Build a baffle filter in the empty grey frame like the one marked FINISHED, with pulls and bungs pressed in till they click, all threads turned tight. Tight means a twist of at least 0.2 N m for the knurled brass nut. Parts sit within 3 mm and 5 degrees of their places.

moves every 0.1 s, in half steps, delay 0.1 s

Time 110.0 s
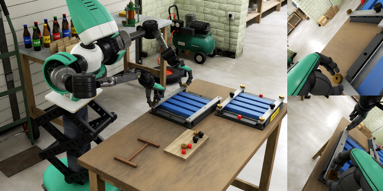C527 R506721655500600500556501583030t515524624i524569625m506569625r490540566l479539559e436662576 L552720710501600499418500443029t515475624i523431625m506430625r490460566l479461559e507662778

R500500500500400500500i500496500 L500500500501402502500t500496500m500505500e536482422
R503498501502422499500t500504500i500496500m500496500 L500500500501422502500t499496500i500504500m500504500
R501500502502454499500t499500500i499500500m500501500 L498500501501456502500t500498499i500499500m500501499
R498502501499492498500t500506498i499497499m500498499r500500499 L497500499500492500500t501491497i500503499m500504498r500500498l500500498
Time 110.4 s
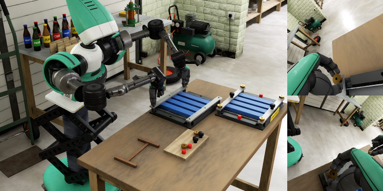C527 R506721654499600500496500600022t516528624i524565625m506565625r490540566l479539559e445674581 L552720710501600500469500405022t515472624i524435625m506435626r490460566l479461559e514659764

R498500501497524499500t501514496i499493498m500494498r500500497l501501498 L498498501500524500500t502483495i499507498m500507497r500500497
R498500501498564501500t502520494i499490497m500491497e465478471 L498498501500564500500t502482494i499509497m499509496r500500497l501500497
R498498501500592500500r500500497l501501497 L498498501500592500500t502482494i499509497r500500497e470500563
R498498501499596498500t503516496i499492498r500500497 L499498503500596500500i499509497m500509497r500500497l501499497
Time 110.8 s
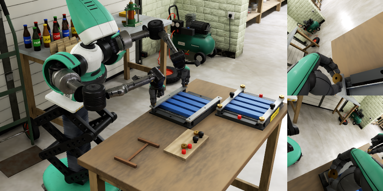C527 R506721654499600499512501599018t514531623i524564625m506563624r490540564l479539557e442673579 L552720710500600500454500411018t516469623i524436625m506436624r490460563l479461557e513659767

R498498501499588498500t503517494i499491497l500500498 L499498503500588500500t501482494r500500497
R498500501502584499500t504518494i498490497m499492497r500500497l500500498 L501498502500582500500t499482494r500500497l500500498
R498500501502582499500l500500498e496474502 L500498500500582500500r500499497l500500498
R498498501500582500500r500500497l500501498 L500498500500582500500e448534565
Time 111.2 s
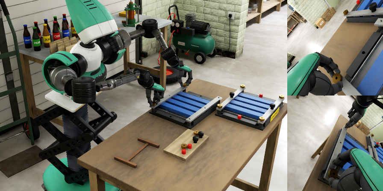C527 R506721655500600500572501569017t514531624i524564625m506563624r491540561l479540555e435663575 L552720710500600500408500460017t517469623i524437624m506437624r490460560l479460554e504663782

R501500502498588501500 L501498502500588500500
R501500502498598501500 L501498502498596501500i498508498r500499498l500499499
R501498502497602499500r499501498l500501498 L499498503498600501500
R501498502497600499500 L501498502498600501500
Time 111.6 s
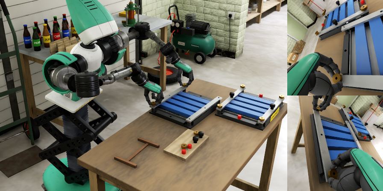C527 R506721655499600500599500510017t515531624i523564625m506563624r491540558l479541553e440658579 L552720710500600501403500525017t517469624i524437624m506437625r490459557l479460552e492671794

R500498500497598499500e568486570 L500500500498596501500r499498499l500499499
R502498499498596501500i499489497r500502499 L500498500498594501500
R502498499498594501500 L500498500498594501500
R500500500498596501500e551492575 L500500500500598500500
